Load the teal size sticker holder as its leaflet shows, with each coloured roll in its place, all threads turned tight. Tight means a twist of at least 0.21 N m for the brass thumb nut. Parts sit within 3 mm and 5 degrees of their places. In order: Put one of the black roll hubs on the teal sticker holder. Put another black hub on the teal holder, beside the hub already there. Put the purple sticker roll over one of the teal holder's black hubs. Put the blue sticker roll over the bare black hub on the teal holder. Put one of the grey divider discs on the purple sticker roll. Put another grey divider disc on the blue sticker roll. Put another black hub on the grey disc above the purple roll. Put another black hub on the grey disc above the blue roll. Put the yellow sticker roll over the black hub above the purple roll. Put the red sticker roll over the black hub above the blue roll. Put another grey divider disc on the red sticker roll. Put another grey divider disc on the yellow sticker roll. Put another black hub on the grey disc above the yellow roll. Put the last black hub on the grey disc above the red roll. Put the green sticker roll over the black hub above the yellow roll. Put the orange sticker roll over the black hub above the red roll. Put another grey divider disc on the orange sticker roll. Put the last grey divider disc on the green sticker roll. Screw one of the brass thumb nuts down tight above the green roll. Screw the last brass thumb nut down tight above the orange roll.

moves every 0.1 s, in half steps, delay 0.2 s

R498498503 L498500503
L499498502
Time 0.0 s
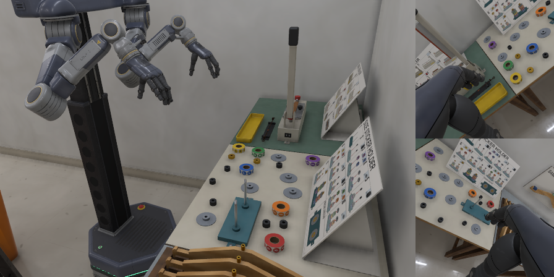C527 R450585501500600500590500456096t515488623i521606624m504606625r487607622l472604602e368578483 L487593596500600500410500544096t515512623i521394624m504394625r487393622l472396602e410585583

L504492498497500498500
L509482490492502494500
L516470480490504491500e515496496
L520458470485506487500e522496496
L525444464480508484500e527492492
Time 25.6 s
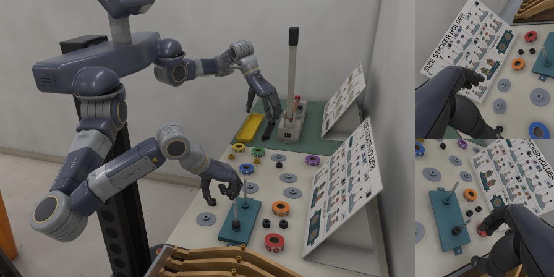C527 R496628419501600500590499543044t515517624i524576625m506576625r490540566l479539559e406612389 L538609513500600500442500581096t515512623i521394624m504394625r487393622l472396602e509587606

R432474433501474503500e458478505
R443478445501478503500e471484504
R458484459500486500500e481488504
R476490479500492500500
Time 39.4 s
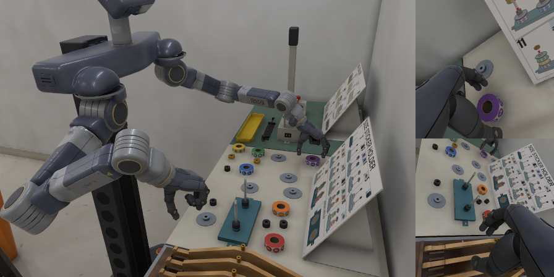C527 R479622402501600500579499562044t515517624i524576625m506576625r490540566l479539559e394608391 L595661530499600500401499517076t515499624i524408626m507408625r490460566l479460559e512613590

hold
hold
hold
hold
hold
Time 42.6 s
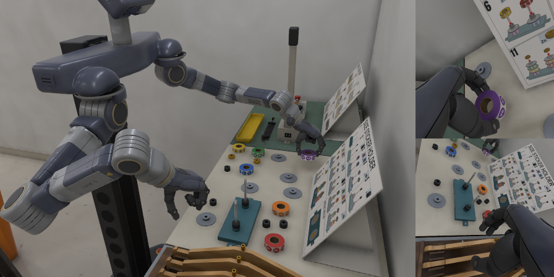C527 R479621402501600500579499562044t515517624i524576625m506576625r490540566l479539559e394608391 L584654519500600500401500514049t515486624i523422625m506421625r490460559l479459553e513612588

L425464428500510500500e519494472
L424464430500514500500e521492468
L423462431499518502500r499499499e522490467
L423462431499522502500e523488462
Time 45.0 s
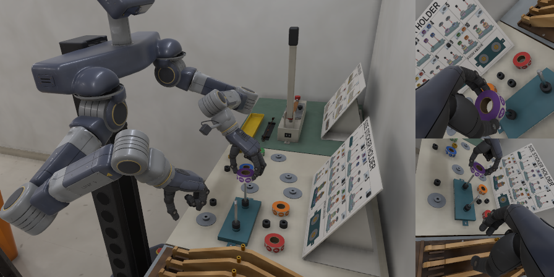C527 R479622402501600500579499562044t515517624i524576625m506576625r490540566l479539559e394608391 L521636461500600500412500548049t515486624i524422625m506421625r490458556l478458551e527606544

L501510503
L499514502
L498522503
L498542503
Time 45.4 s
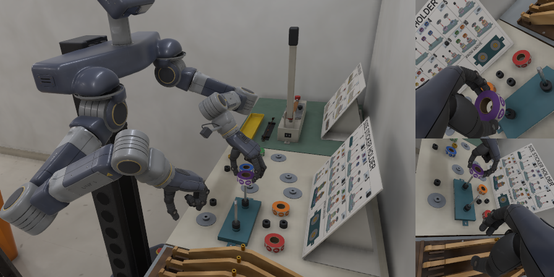C527 R479622402501600500579499562044t515517624i524576625m506576625r490540566l479539559e394608391 L521639461500600500412500548049t513486624i524423625m506421625r490457556l478458551e526608544

L499562502t502482497
L499572502e486528517
L498568503e487524515
L499548504e491518510
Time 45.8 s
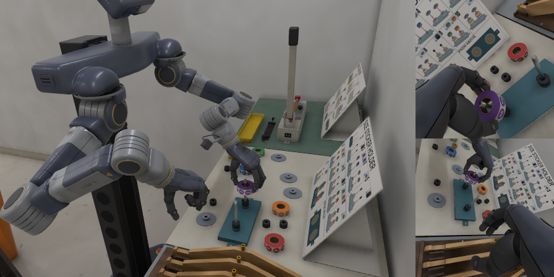C527 R479622402501600500579499562044t515517624i524576625m506576625r490540566l479539559e394608391 L521651461500600500412500548049t514486624i524423625m506421625r490457556l478458551e523613547

L498526503
L499518502
L499522502
L498520503
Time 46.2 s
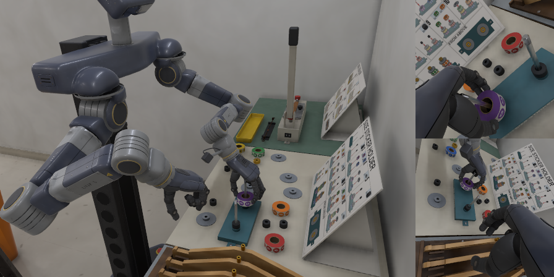C527 R479622402501600500579499562044t515517624i524576625m506576625r490540566l479539559e394608391 L521659461500600500412500548049t514486624i524423625m506421625r490457556l478458551e522616549

L499514504
L501506503
hold
hold
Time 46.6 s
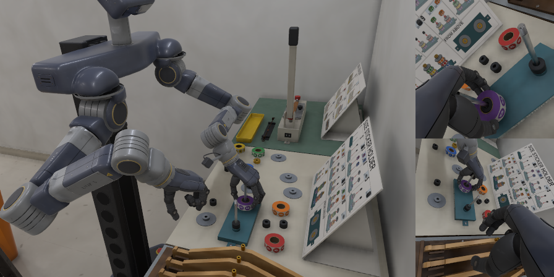C527 R479622402501600500579499562044t515517624i524576625m506576625r490540566l479539559e394608391 L521663461500600500412500548049t514486624i524423625m506421625r490457556l478458551e521618549

Lt502482497i498508499
hold
L499498504
hold
hold
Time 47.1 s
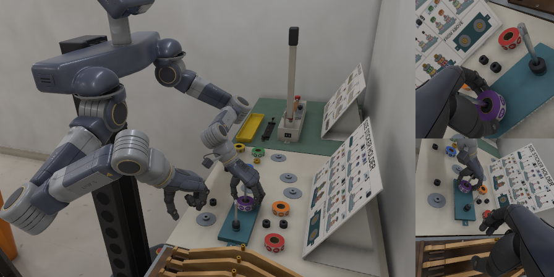C527 R479622402501600500579499562044t515517624i524576625m506576625r490540566l479539559e394608391 L521663461500600500412500548049t515486624i523422625m506421625r490457556l478458551e521618549

hold
L501498503t500491499i500504500m500505499
L501496503t499500500i500501500m500501500
Lt500501500i500499500m500498500
L499496502t500502500i500497500m500497500
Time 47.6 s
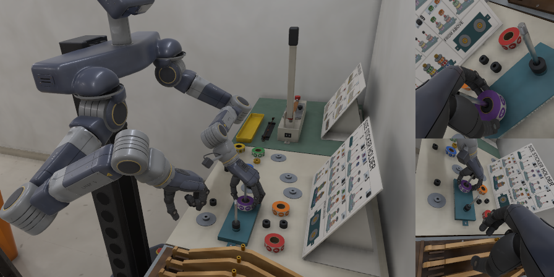C527 R479622402501600500579499562044t515517624i524576625m506576625r490540566l479539559e394608391 L521663461500600500412500548050t516487624i523422625m506421625r490457556l478458551e521618549

L499496502t500503500i500496500m500496500
L498492503t500507500i500492500m500492500r500501502l500501502
L498476503t499511500i500489500m500489500r500502506l501503503
L499458502t499508500r500501505l501502505e512480493
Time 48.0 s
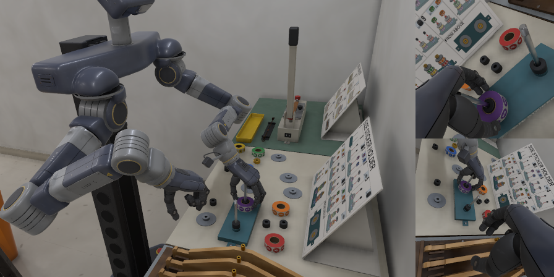C527 R479622402501600500579499562044t515517624i524576625m506576625r490540566l479539559e394608391 L521662461500600500412500548059t516491624i523417625m506417625r490458556l478459551e521618549

L499438502r500501503l500501503e518470488
L499422502i500498500r500500502l500500502e518466483
L499406502r500500502l500500502e519462479
L498406506500502500500r500500502e518460483
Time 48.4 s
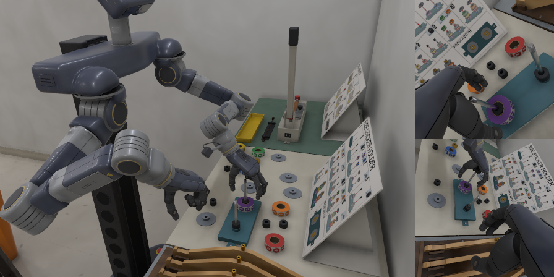C527 R479622402501600500579499562044t515517624i524576625m506576625r490540566l479539559e394608391 L521649461500600500412500547075t515499624i523408625m506408625r490459561l478461556e524612547

L501450527500510500500r500500502
L505500554500518500500r500500502l500500502
L511530577500522500500r500500502
L513536591500524500500r500500502e475522626
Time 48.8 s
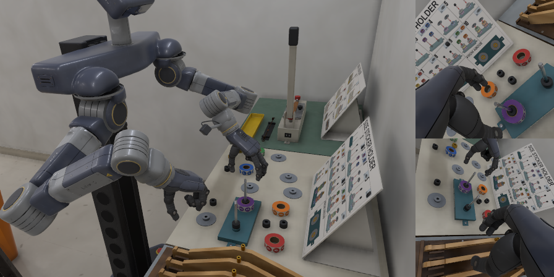C527 R479622401501600501579499562044t515517624i524576625m506576625r490540566l479539559e394608391 L521638467500600500416500554076t515499624i523408625m506408625r490459564l478461558e526609552

L511536594500526500500l501500501e464514635
L509536593500528500500e449506637
L509538593500528500500e435498632
L512538593501528503500e427488627
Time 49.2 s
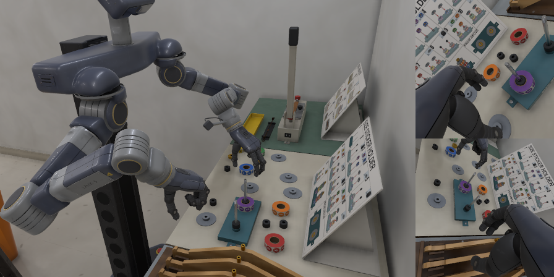C527 R479622402501600500579499562044t515517624i524576625m506576625r490540566l479539559e394608391 L524646486500600500428500569076t515499624i523408625m506408625r490459566l479461559e517612581

L514538594502522501500e424478613
L514536594500514500500e422470597
L511534587500510500500
L510532579500506500500
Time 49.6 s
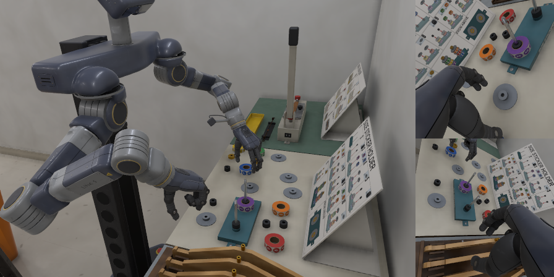C527 R479622402501600500579499562044t515517624i524576625m506576625r490540566l479539559e394608391 L526655506500600500440500580076t515499624i523408625m506408625r490459566l479461559e500608606

L506524562500506500500
L504518544500506500500
L503510524500504500500
hold
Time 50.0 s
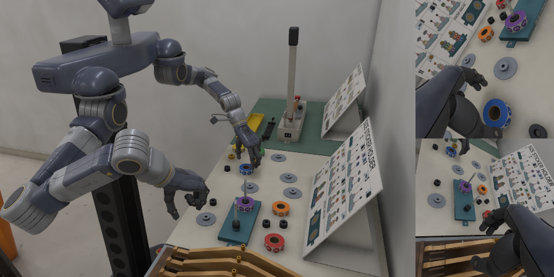C527 R479621402501600500579499562044t515517624i524576625m506576625r490540566l479539559e394608391 L527660520500600500445500583076t515499624i523408625m506408625r490459566l479461559e488602616

hold
hold
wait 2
L497498498
hold
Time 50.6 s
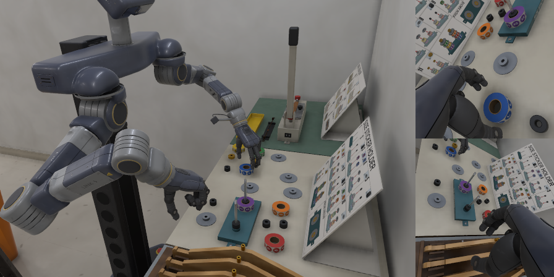C527 R479622402501600500579499562044t515517624i524576625m506576625r490540566l479539559e394608391 L528661521500600500445500584076t515499624i523408625m506408625r490459566l479461559e488601617

hold
L499500502
hold
L499502502t500495500i500504500m500504500
L497518501502500501500t500494500i500505500m500505500
L497534501i500505500m500505500
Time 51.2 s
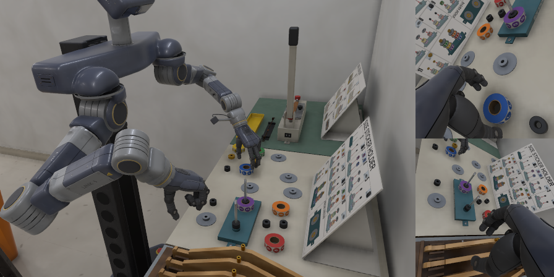C527 R479622402501600500579499562044t515517624i524576625m506576625r490540566l479539559e394608391 L528661521500600500445500584076t515499624i523408625m506408625r490459566l479461559e488601616

L497532501t500495500i500505500m500505500
L499522502t500495500i500505500m500505500
L499510502t500495500i500505500m500505500
Lt500495500i500505500m500505500
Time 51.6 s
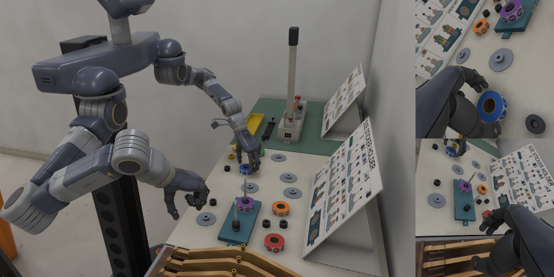C527 R479622402501600500579499562044t515517624i524576625m506576625r490540566l479539559e394608391 L527667520499600501445499584063t515492624i523414625m506414625r490459566l479461559e487605615

Lt500496500i500505500m500505500
Lt500496500i500505500m500505500
Lt500501500i501500500m500505500
Lt500497500i500501500m500501500
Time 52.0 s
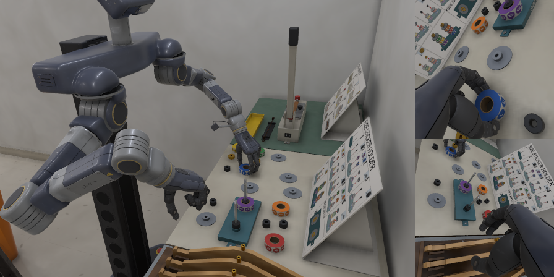C527 R479622402501600500579499562044t515517624i524576625m506576625r490540566l479539559e394608391 L527668520500600501445499584052t515487624i523420625m506420626r490459566l479461559e487605615

Lt501490499i500504500m500503499r500500498l500500499
Lt501482498i499508499m500506498r500500497l500500497
Lt501482498i499508499m500508498l501500497
L499492502t501482498i499510499m500510498r500500497
L499480502498500499500r500500497l501499498
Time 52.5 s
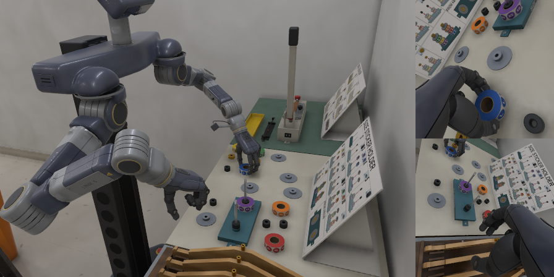C527 R479622402501600500579499562044t515517624i524576625m506576625r490540566l479539559e394608391 L527668520500600501445499584049t515485624i524421625m506421625r490459563l479461557e487605615

L497464501t501482497l500500498
L497454498r500500497l500500498
L488454475l500500498e529488489
L479458449
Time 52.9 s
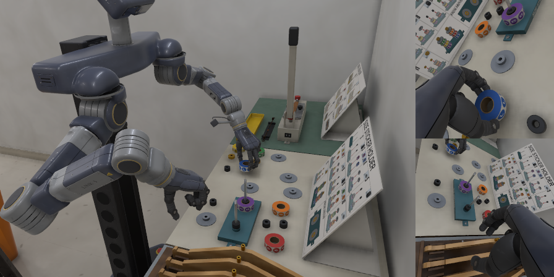C527 R479622402501600500579499562044t515517624i524576625m506576625r490540566l479539559e394608391 L527661520500600500445500584049t515486624i524422626m506422625r490459560l479461555e488602616

L469456428r500499497l500499498
L463450415
L462446414
L462444414e590506402
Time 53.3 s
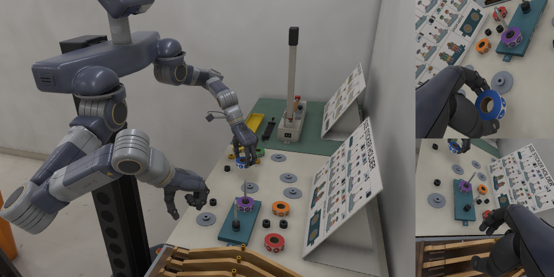C527 R479622402501600500579499562044t515517624i524576625m506576625r490540566l479539559e394608391 L522651506500600500445500584049t515486624i524422626m506422625r490459557l479460552e501606606

L462444414r499499499l500499499e588492391
L463442415e579484382
L466444414500502500500e567478376
L469450409e553474374
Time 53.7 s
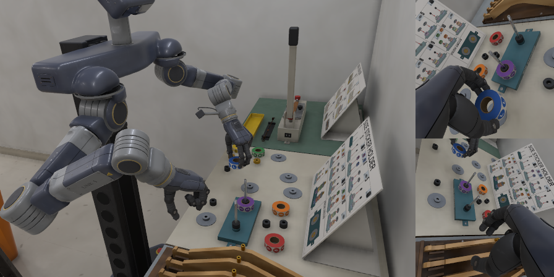C527 R479622402501600500579499562044t515517624i524576625m506576625r490540566l479539559e394608391 L514639486500600500445500583049t515486624i524422626m506422625r490458556l478459551e520605583

L474462403e537472373
L480474397e522474378
L488488396e510478389
L496500396498502499500
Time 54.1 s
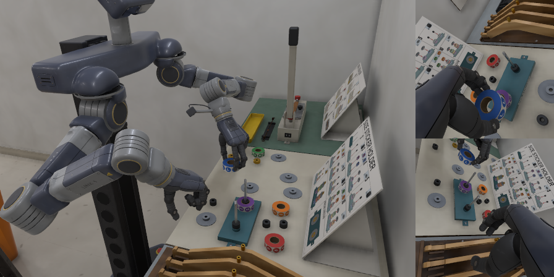C527 R479622402501600500579499562044t515517624i524576625m506576625r490540566l479539559e394608391 L509630465500600501446499584049t515486624i524422626m506422625r490458556l478459551e530599555

L501508399
L504512408
L503514427e485494439
L504512447e489494459
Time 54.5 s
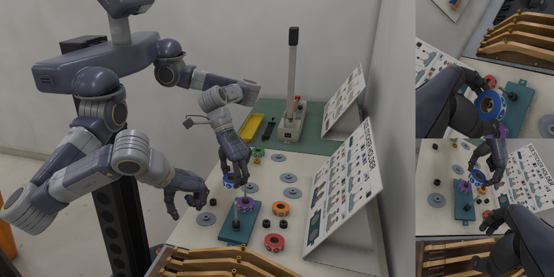C527 R479622401501600500579499562044t515517624i524576625m506576625r490540566l479539559e394608391 L510632442499600501446499584049t515486624i524422626m506422625r490458556l478459551e528597535

L503506473
hold
hold
hold
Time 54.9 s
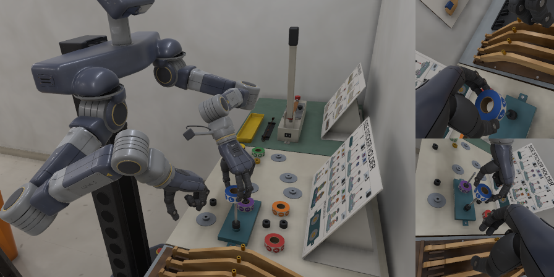C527 R479622402501600500579499562044t515517624i524576625m506576625r490540566l479539559e394608391 L510633435500600500446500584049t515486624i524422626m506422625r490458556l478459551e527596529

hold
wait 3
L499498504
hold
hold
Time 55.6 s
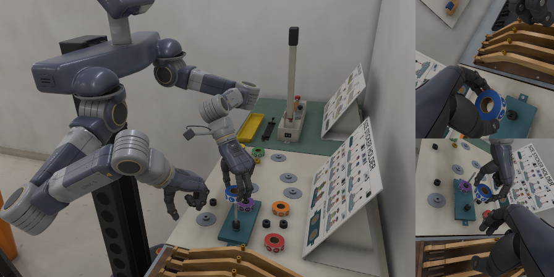C527 R479622402501600500579499562044t515517624i524576625m506576625r490540566l479539559e394608391 L510633435500600500446500584049t515486624i524422626m506422625r490458556l478459551e527596529

hold
L502508504t500482497r500499499
L504518505
L502516504
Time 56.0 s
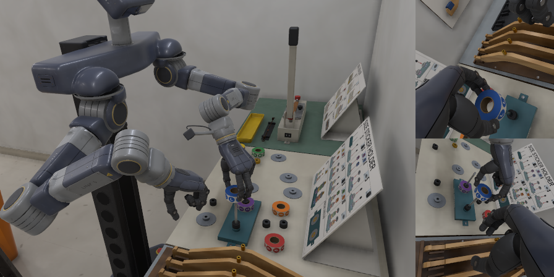C527 R479622402501600500579499562044t515517624i524576625m506576625r490540566l479539559e394608391 L511634435500600500446500584049t515486624i524422626m506422625r490458556l478459551e527597530

L501510503
L499508502
L499510502
L498514503
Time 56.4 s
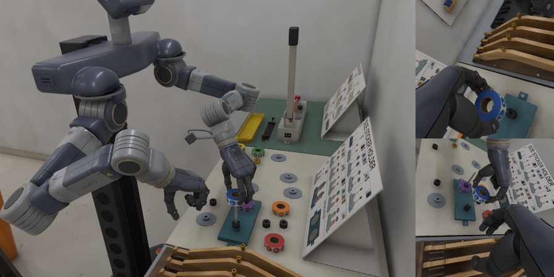C527 R479622402501600500579499562044t515517624i524576625m506576625r490540566l479539559e394608391 L511637435500600500446500584049t515485624i524422626m506422625r490457556l478459551e526599530

L499522504
L499542504
L499562502e493526507
L499572502e490528508
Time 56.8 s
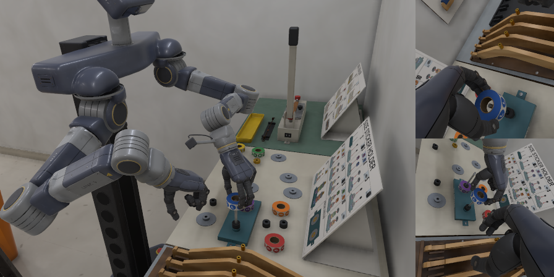C527 R479622402501600500579499562044t515517624i524576625m506576625r490540566l479539559e394608391 L511643435500600500446500584049t515486624i524422626m506422625r490457556l478459551e526602531

L499568502e488530507
L498546503
L498524503
L499518502
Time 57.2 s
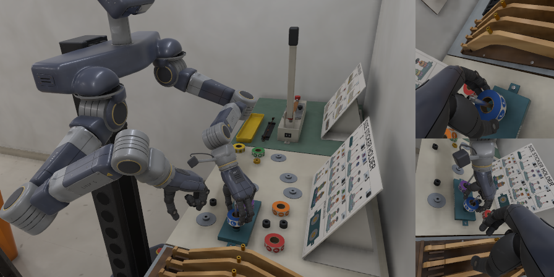C527 R479622402501600500579499562044t515517624i524576625m506576625r490540566l479539559e394608391 L511657435500600500446500584049t515486624i524422626m506422625r490457556l478459551e523608533

L499524502
L501520503
L501514503
hold
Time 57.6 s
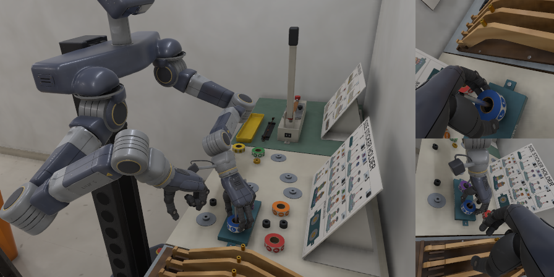C527 R479622402501600500579499562044t515517624i524576625m506576625r490540566l479539559e394608391 L511662435500600500446500584049t515486624i524422626m506422625r490457556l478459551e522610533

hold
hold
Lt501491499i499505499m500504499
Lt499500500i500501500m500501500
L499496502t500501500i500498500m500498500
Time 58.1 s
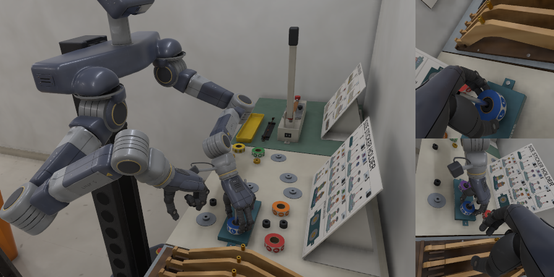C527 R479622402501600500579499562044t515517624i524576625m506576625r490540566l479539559e394608391 L511663435500600500446500584049t515486624i524422626m506422625r490457556l478459551e522611533

L499494502t500502500i500497500m500497500
Lt500503500i500496500m500496500
L498492503t500507500i500493500m500493500r500501502l500501502
L498478503t500505500r501503503l501503503
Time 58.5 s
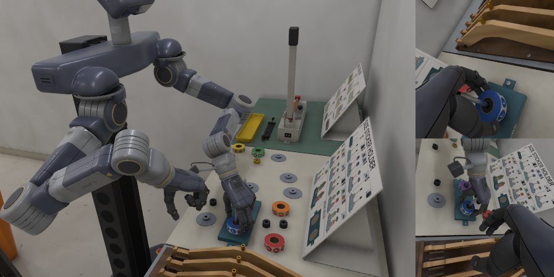C527 R479622402501600500579499562044t515517624i524576625m506576625r490540566l479539559e394608391 L511662435500600500446500584054t515488624i524419626m506420626r490457556l478459551e522610533

L498458503r500502506l501502505e511478495
L498438503r500501504e514466493
L499420502r500500503e514462490
L499406502r500500502l500500502e513456487
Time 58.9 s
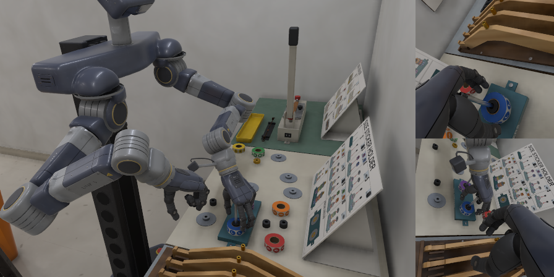C527 R479622402501600500579499562044t515517624i524576625m506576625r490540566l479539559e394608391 L511656435500600500446500584065t515494625i524413626m506413626r490460560l479461555e524606533

L498404506500498500500r500500502e514454490
L507432529500490500500r500500502l500500502
L518468556500480500500t500499500r500500502
L530484581500474500500r500500502l501500502
